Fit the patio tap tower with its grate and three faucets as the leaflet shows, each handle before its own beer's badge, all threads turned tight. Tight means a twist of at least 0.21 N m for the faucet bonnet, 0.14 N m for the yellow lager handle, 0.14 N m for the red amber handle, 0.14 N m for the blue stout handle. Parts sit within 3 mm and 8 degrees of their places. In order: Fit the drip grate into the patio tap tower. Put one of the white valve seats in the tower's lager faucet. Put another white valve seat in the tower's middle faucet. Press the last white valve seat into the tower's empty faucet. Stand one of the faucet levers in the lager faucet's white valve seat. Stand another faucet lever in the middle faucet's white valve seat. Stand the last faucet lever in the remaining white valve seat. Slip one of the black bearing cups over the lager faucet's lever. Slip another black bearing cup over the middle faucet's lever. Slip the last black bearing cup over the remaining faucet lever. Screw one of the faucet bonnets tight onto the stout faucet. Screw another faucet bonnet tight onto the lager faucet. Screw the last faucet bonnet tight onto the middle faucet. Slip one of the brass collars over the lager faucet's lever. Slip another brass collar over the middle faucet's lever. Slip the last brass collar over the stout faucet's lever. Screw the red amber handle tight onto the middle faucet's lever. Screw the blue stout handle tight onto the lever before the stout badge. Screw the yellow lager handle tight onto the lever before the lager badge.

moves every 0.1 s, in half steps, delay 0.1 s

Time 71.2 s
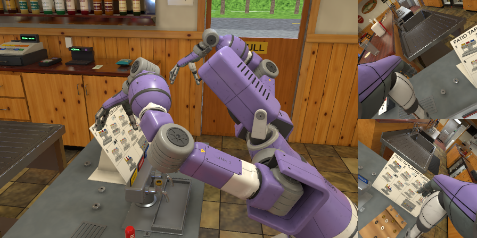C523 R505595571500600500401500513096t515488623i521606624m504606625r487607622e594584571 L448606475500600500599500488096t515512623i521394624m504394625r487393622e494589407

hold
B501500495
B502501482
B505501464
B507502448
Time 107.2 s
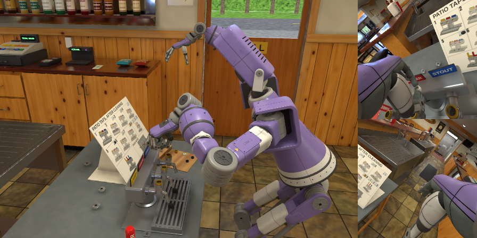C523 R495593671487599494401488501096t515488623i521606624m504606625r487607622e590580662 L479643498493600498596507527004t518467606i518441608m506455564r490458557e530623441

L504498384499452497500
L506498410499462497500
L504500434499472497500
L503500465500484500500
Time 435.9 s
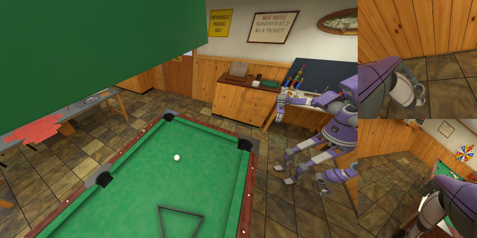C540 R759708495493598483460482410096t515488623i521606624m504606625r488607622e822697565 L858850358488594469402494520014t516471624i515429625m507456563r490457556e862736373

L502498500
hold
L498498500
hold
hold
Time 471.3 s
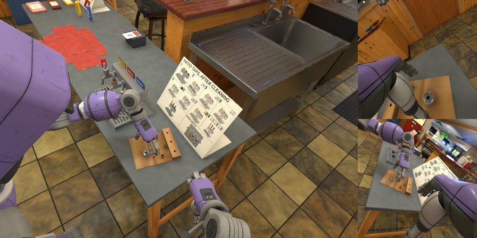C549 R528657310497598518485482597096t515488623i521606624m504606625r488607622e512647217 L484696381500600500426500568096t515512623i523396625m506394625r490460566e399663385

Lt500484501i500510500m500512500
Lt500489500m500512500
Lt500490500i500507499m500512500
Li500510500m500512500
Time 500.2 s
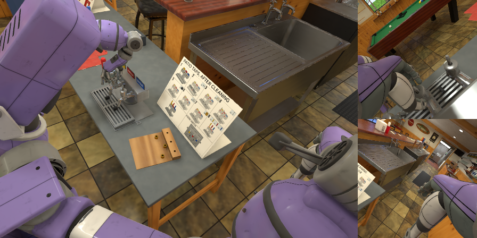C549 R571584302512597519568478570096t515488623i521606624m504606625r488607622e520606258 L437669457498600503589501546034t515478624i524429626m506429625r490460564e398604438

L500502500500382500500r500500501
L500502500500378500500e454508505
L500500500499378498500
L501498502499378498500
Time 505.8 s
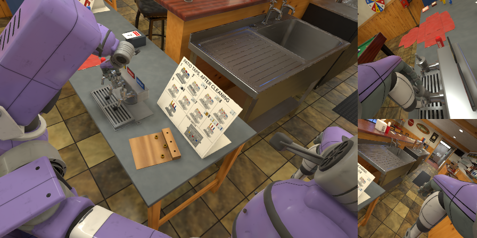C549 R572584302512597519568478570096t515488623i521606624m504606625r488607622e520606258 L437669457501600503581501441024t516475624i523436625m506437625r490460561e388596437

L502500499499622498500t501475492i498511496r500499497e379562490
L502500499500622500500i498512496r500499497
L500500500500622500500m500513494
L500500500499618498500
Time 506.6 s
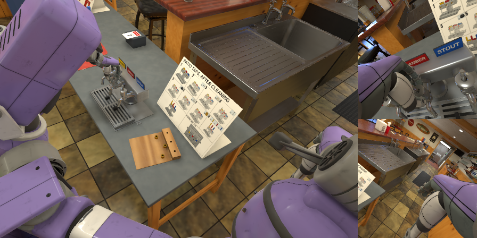C549 R571584302512597519568478570096t515488623i521606624m504606625r488607622e520606258 L438669457502600499434500425023t516474624i524436625m505437625r490458556e346615428

L499500498498588499500
L499500498498590499500t500477493r500499500
L499500498498592499500
L499500498498594501500
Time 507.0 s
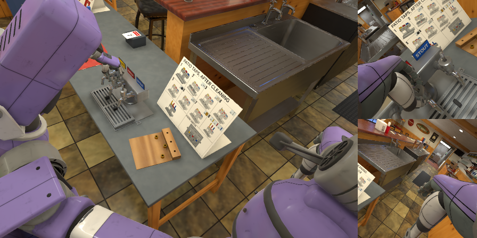C549 R572584302512597519568478570096t515488623i521606624m504606625r488607622e520606258 L438669457501600497402501479023t516474624i524436625m505436625r490457556e345616427

L499500498498602501500
L499500498498610501500e591472543
L499500498498618501500
L499500498499622502500
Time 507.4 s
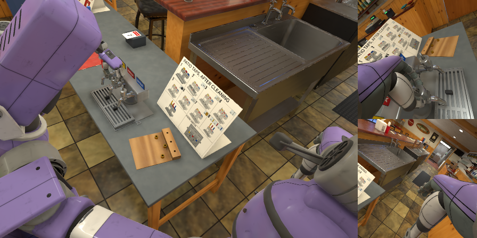C549 R572584302512597519568478570096t515488623i521606624m504606625r488607622e520606258 L438669457499600497412501547023t515474624i524436625m505436625r490457556e358612434

L499500498499622502500e623492526
L499500498501622502500
L498500499500622500500e605490506
L498500499501620502500e593484499
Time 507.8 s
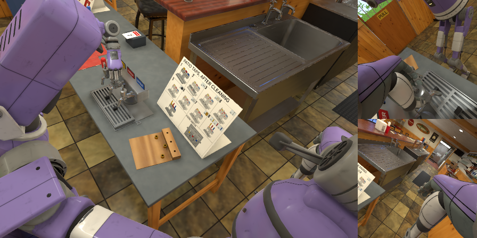C549 R572584302512597519568478570096t515488623i521606624m504606625r488607622e520607258 L438669456497600499478501598023t514474624i524436625m505436625r490457556e381610439

L498500499501622502500
L498500501501622502500e554482493
L498500501501612502500
L498498501502596501500
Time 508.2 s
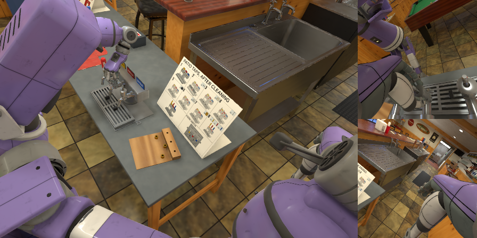C549 R572584302512597519568478570096t515488623i521606624m504606625r488607622e520606258 L438669457497600501559501581023t514475624i524437625m505437625r490457556e396607438

L500498500500568500500
L500500500500532500500
Lt502479494i498510497m500511496
Lt501483496i498508498m500509497
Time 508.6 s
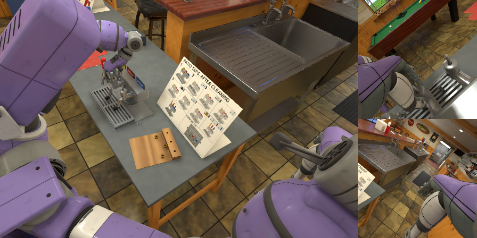C549 R572584302512597519568478570096t515488623i521606624m504606625r488607622e520606258 L437669457498600503590501543023t515475624i524437625m505437625r490457556e398605438

hold
Lt500491498i499504499m500505498
Lt500499500i501500500m500501500
Lt500501500i501499500m500499500
L500500500t500501500i500499500m500499500
Lt500502499i500498499m500498499
Li500497499m500497499
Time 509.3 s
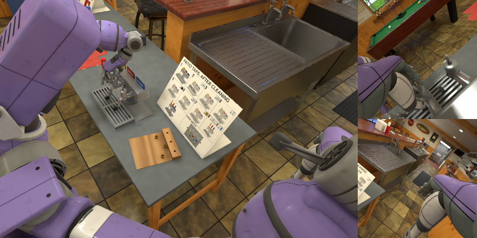C549 R572584302512597519568478570096t515488623i521606624m504606625r488607622e520606258 L437669457498600503590501543028t515477625i524435625m505435626r490457556e398605438

Lt500503500i500497500m500496500
Lt500501500i500497500m500496500r500501502
L500500500500474500500t500499500r500501505
L500500500500428500500t500498500i500498500m501498500r500501505e498506501
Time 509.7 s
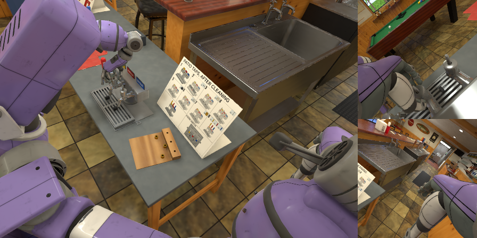C549 R572584302512597519568478570096t515488623i521606624m504606625r488607622e520606258 L437669457498600503590501543034t515480624i524431625m505431625r490457556e398605438

L500500500500394500500r500501505
L502500499500378500500r500501505
L500500500500376500500r500501504e448512506
L500500500499378498500
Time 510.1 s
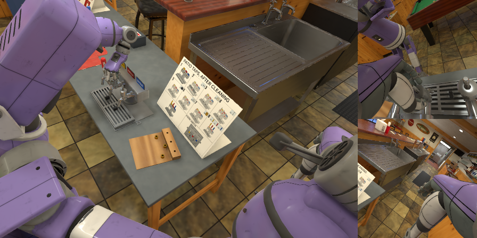C549 R572584302512597519568478570096t515488623i521606624m504606625r488607622e520606258 L438669456496600501537501593034t515478624i524430625m506429625r490459564e395608439

L501498502499380498500r500501501e406504499
L501500502499378498500
L501500502499376498500e380504486
L500500500499374498500
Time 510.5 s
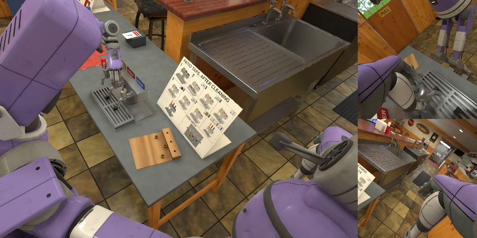C549 R572584302512597519568478570096t515488623i521606624m504606625r488607622e520606258 L438669457496600498454500589034t515478624i524430625m506429625r490460566e378609439

L500500500499378498500
R500500500500502500500 L500500500501386498500
L500498500501392498500
L501498498501400498500
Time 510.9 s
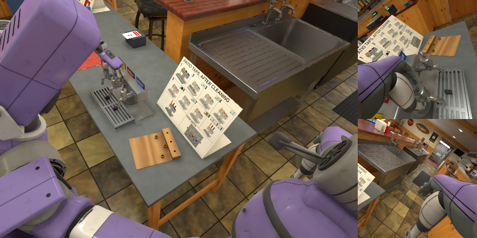C549 R572584302512597519568478570096t515488623i521606624m504606625r488607622e520606258 L438670457498600496403499525034t515478624i524430625m506429625r490460566e355612433

L501498498501406498500
L502498499501410498500
L500498500501410498500
L500500500502408499500
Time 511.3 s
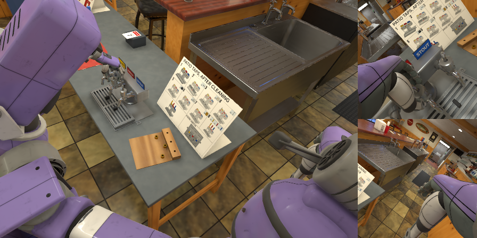C549 R572584302512597519568478570096t515488623i521606624m504606625r488607622e520606258 L438669457502600497408500460034t515478624i524430625m506429625r490460566e344616427

L500500500500404500500
L502498499500400500500
L500500500500394500500e564474536
L500500500502386499500
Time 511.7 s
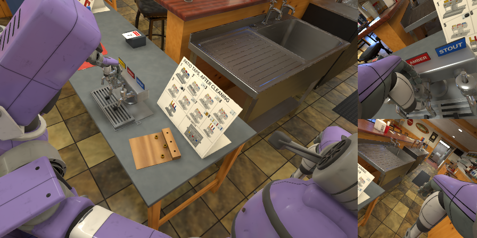C549 R571584302512597519568478570096t515488623i521606624m504606625r488607622e520606258 L438669457504600498453500412034t515478624i524430625m506429625r490460566e347615429

L500500500502380501500
L500502500501376502500
L499500498501384502500
L499500498499402504500
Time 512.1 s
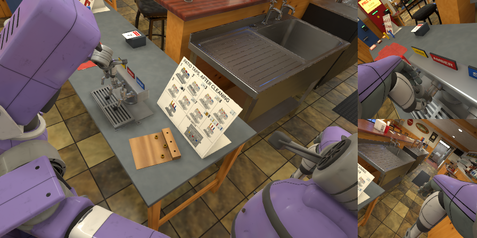C549 R572584302512597519568478570096t515488623i521606624m504606625r488607622e519606257 L438669457505600502534500406034t515478624i524430625m506429625r490460566e367610437

L499500498499430504500
L499500498499466502500
hold
hold
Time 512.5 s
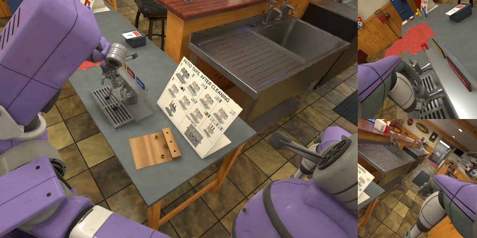C549 R572584302512597519568478570096t515488623i521606624m504606625r488607622e519606257 L438669457503600504569501427034t515478624i524430625m506429625r490460566e380610439

hold
Lt500499500
hold
L500502500
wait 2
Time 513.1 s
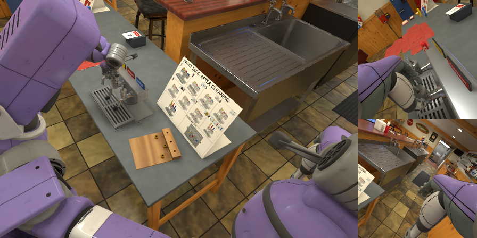C549 R572584302512597519568478570096t515488623i521606624m504606625r488607622e519606257 L437669457502600503569501427034t515478624i524430625m506429625r490460566e380610439

hold
Lt500501500i500503500m500505500
hold
Li500504500m500505500
Li500503500m500505500
Li500503500m500505500
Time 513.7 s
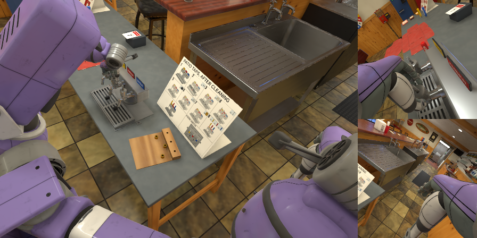C549 R572584302512597519568478570096t515488623i521606624m504606625r488607622e519606257 L437669457502600503569501427030t515478624i524433625m506434625r490460566e380610439

Li500503500m500500499
Li500504500m500499499
L502500499500508500500t500499500i499499500m500501499
L500500500500548500500t501490498i499503499m500506498r500500499
L500500500500594500500t502482496i498507498m499510497r500500497
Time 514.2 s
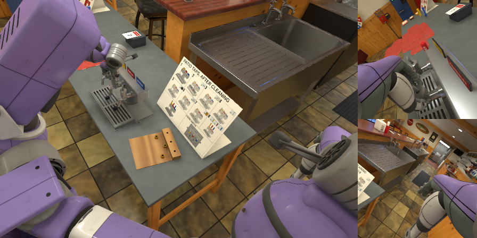C549 R572584302512597519568478570096t515488623i521606624m504606625r488607622e519606257 L437669457502600503567501426029t515479624i524435625m507434625r490460566e380610439

L500500500500618500500t502482496i499509498m499510497
L502500499500626500500t501481495i499510497m499510497r500500497
L502500499499624498500t500479494i499511496m500511496r500500497
L502500499499624498500t500477493i498512496m500512495
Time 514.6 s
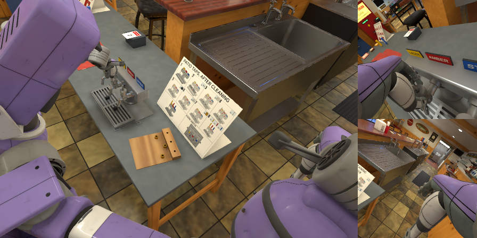C549 R571584302512597519568478570096t515488623i521606624m504606625r488607622e519606257 L438670457503600501500501400024t517475624i524435625m505437625r490460563e361613435

L501500498499614498500r500500497
L501500498499606498500t500478493
L499500498498598499500r500499497
L499500498498592499500
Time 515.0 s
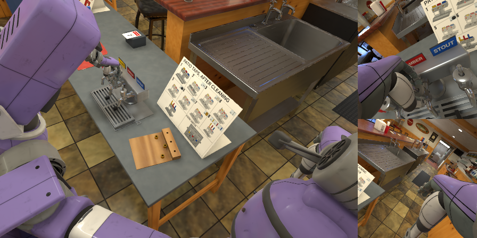C549 R571584302512597519568478570096t515488623i521606624m504606625r488607622e519606257 L438670457502600498427500431024t516474624i524435625m505437625r490460559e345616427

L499500498498588499500
L499500498498588499500t499478493r500499499
L499500498498594501500e541490526
L499500498498596501500
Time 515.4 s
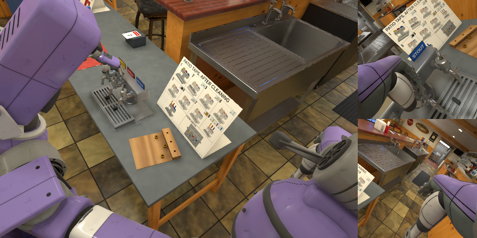C549 R572584302512597519568478570096t515488623i521606624m504606625r488607622e519606257 L438670457501600497401500488023t516474624i524435625m505436625r490459557e346615428

L499500498498608501500t500479493r500499499e580484540
L499500498498620501500
L499500498500626500500e617486538
L499500498498624501500
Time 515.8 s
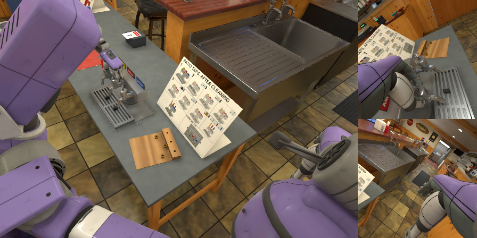C549 R572584302512597519568478570096t515488623i521606624m504606625r488607622e519606257 L438670457498600497419500559024t515474624i524435625m505436625r490457556e361613435

L499500498501626502500
L498500499501624502500e613492510
L498498499501608502500
L498498499501590502500
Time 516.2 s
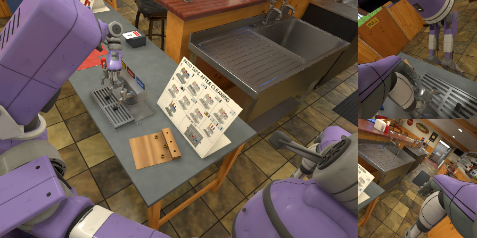C549 R572584302512597519568478570096t515488623i521606624m504606625r488607622e519606257 L438670456497600499492501600024t515475624i524436625m505437625r490457556e384612439

L498500499501552502500
hold
L498498501t497477493
hold
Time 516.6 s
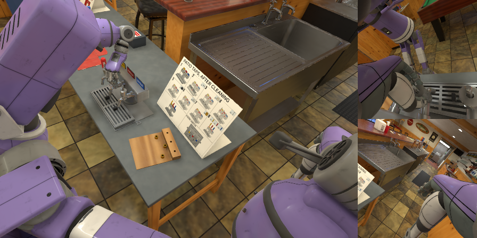C549 R572584302512597519568478570096t515488623i521606624m504606625r488607622e519606257 L438670456496600500534501594023t517475624i523436625m505438625r490457556e393611439

Lt497473491i498513496m500513494
L498500501500506500500t498470489i498514495m500514493
L498500501500510500500m500515493
L498498501502512499500t498469489i498515495
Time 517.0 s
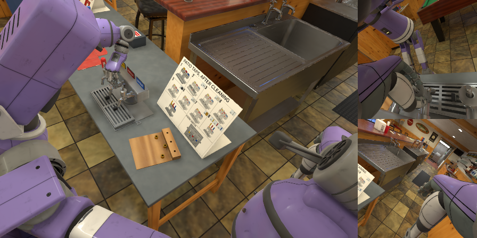C549 R572584302512597519568478570096t515488623i521606624m504606625r488607622e519606257 L438670456496600500535501594023t516475624i523436625m505438625r490457556e393611439

L498498501502512499500
L498498501500512500500
L498500501500512500500
L498500501500512500500
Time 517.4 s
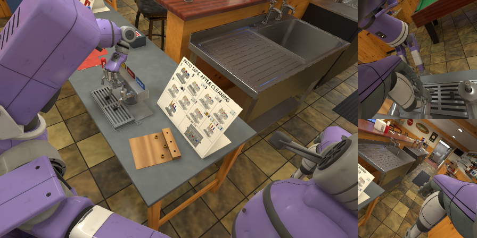C549 R572584302512597519568478570096t515488623i521606624m504606625r488607622e519606257 L438670456496600501543501590023t516475624i523436625m505438625r490457556e394611439

L498498501500512500500
L498498501500512500500
L498500501500514500500t496470488
L498500501502514499500
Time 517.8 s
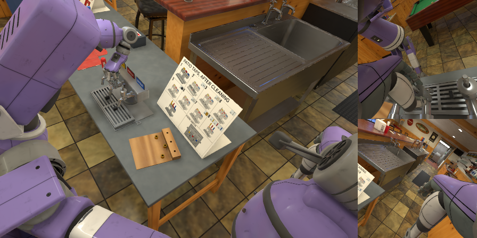C549 R572584302512597519568478570096t515488623i521606624m504606625r488607622e519606257 L438670456496600501550501587023t516475624i523436625m505438625r490457556e395611439

L498498501502514499500
L498498501500512500500
L498498501500512500500e506492500
L498500501500512500500
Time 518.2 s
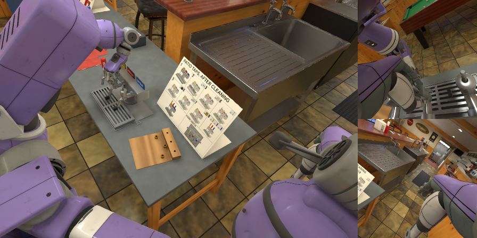C549 R572584302512597519568478570096t515488623i521606624m504606625r488607622e519606257 L438670456496600501558501582023t516475624i523436625m505438625r490457556e396611439

L498498501500514500500
L498498501500514500500
L498500501502512499500t495470489
L498498501502512499500
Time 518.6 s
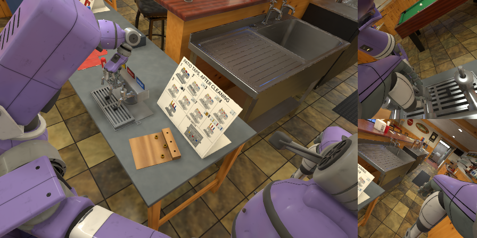C549 R572584302512597519568478570096t515488623i521606624m504606625r488607622e519606257 L438670456496600501564501577023t516474624i523436625m505438625r490457556e397610439

L498498501500510500500
hold
hold
L496500501502506499500t494470488
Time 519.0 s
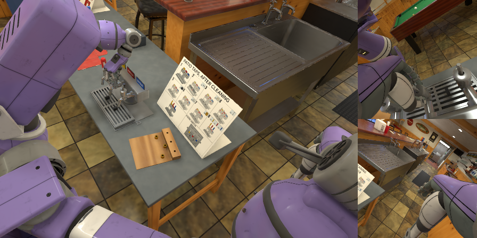C549 R572584302512597519568478570096t515488623i521606624m504606625r488607622e519606257 L438670456497600502569501573023t516475624i523436625m505438625r490457556e397610439

L496500501502510499500
L498498501500512500500
L498498501500512500500
L496500501500512500500
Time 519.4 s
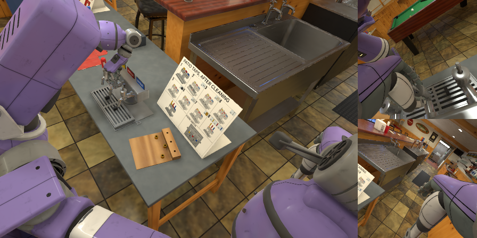C549 R572584302512597519568478570096t515488623i521606624m504606625r488607622e519606257 L438670456497600502572501569023t516475624i523436625m505438625r490457556e397610439

L496498501502512499500t493470488
L498498501500510500500
L498500501500508500500
L496500501500506500500
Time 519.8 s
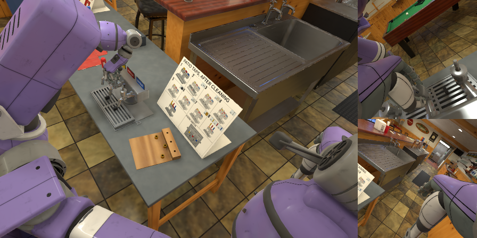C549 R572584302512597519568478570096t515488623i521606624m504606625r488607622e519606257 L438670456497600502577501564023t515475624i523436625m505438624r490457556e397610438

hold
hold
Lt496484496i500508498m501507497
Lt501500500i500500501m500501500
Lt500501500i500499500m500499500
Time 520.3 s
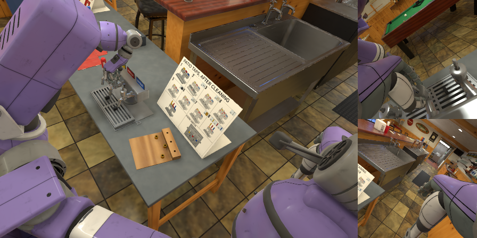C549 R572584302512597519568478570096t515488623i521606624m504606625r488607622e519606257 L438670456497600502578501563023t515475624i523436625m505438624r490457556e397610438

L499498502t499501500i499498500m500498500
L499486502t499501499i500497499m500498499e502484499
L501472502t499501500i500497500m500498500e503468497
L500456500t500506500i500492500m500490500r500501504e501456496
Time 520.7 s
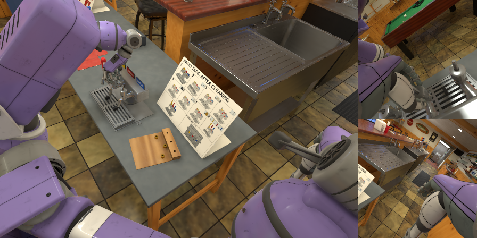C549 R572584302512597519568478570096t515488623i521606624m504606625r488607622e519606257 L437669457497600502578501562029t515478624i523434625m505435625r490457556e397609438

L502450499i500490500m501487500r500502506e504454491
L500454500i501492500m501490500r500503507e504454491
L500464500t500501500m501496500r500501505e504466493
R500500500 L500476500r500500504e505476495
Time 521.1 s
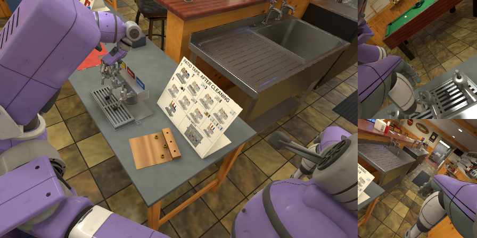C549 R572584302512597519568478570096t515488623i521606624m504606625r488607622e519606257 L437660457497600502578501562045t515484624i523424625m505424625r490460561e397600437

Le499494498
L500500500r500500502
hold
hold
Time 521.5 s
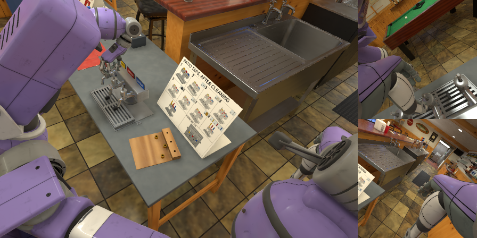C549 R572584302512597519568478570096t515488623i521606624m504606625r488607622e519606257 L437656457497600502578501562046t515484624i524423625m506423625r490460565e398597436

Lt500503501i499495501m500504499
Lt500511502i497486502m499520488
Lt500521500i495479500m499528472
Lt500523498i494480498m501527458
